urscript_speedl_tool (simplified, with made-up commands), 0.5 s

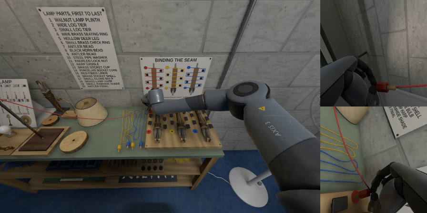R -69 472 570, 20 90 38, -75 -10 65, 0, tips 17 37 108, 24 51 109, 6 44 69, -13 41 62. L -726 -280 162, -87 12 48, -25 73 -64, 0, tips 18 -38 107, 24 -52 109, 6 -44 69, -13 -41 61. Base. Head 0 40. Camera 1285, 0 64 77, 100 0 0

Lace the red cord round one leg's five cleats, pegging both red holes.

right: speedl(in_tool([0.001, -0.002, 0.009, 0.00, 0.00, 0.00]), a=5)
right: rq_move(255)
right: set_thumb([0.000, 0.000, 0.000])
right: set_index([0.000, 0.000, 0.000])
right: set_middle([0.000, 0.000, 0.000])
right: set_ring([0.000, 0.000, 0.000])
left: speedl(in_tool([0.000, 0.000, 0.000, 0.00, 0.00, 0.00]), a=5)
left: rq_move(254)
left: set_thumb([0.000, 0.000, 0.000])
left: set_index([0.000, 0.000, 0.000])
left: set_middle([0.000, 0.000, 0.000])
left: set_ring([0.000, 0.000, 0.000])
set_base([0.000, 0.000, 0.000])
set_head([0.00, 0.00])
